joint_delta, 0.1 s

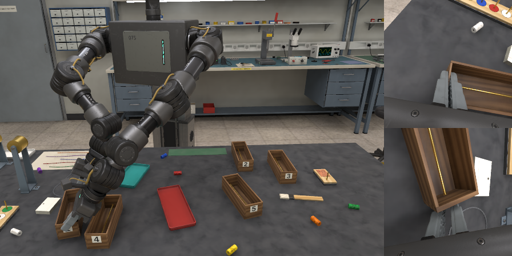R joints 77 -10 -129 70 -73 -26 -36, 555 -100 23, 40 -37 -84, 45 -72 53, 11. L joints 69 -1 -111 29 -20 20 -103, 729 4 46, 36 -56 -74, -84 -54 0, 3. Torso joints 830. Base. Camera 1261 596 635, -87 -31 -37, -33 94 -2

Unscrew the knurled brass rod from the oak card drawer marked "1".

R505513508509514508488515 L499500500499501501500497 B500500500
